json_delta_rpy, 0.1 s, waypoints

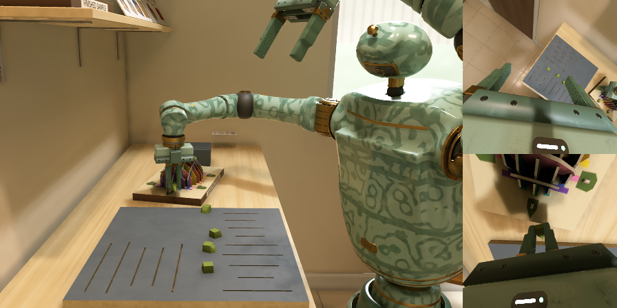R 541 -435 65, 1 -1 -100, -99 16 -1, 17. L 522 107 473, 53 0 -85, 0 -100 0, 110. Base. Camera 916 751 490, -42 -87 -26, -90 43 2

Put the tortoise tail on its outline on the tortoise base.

{"right": {"position": {"x": -1.6, "y": -26.9, "z": 0.0}, "rotation": {"roll": 0.1, "pitch": 0.1, "yaw": -17.3}, "grip": 0.00}, "left": {"position": {"x": 0.1, "y": 0.4, "z": 0.0}}, "base": {"forward": -1.0, "left": -0.5, "turn_left": 0.0}}
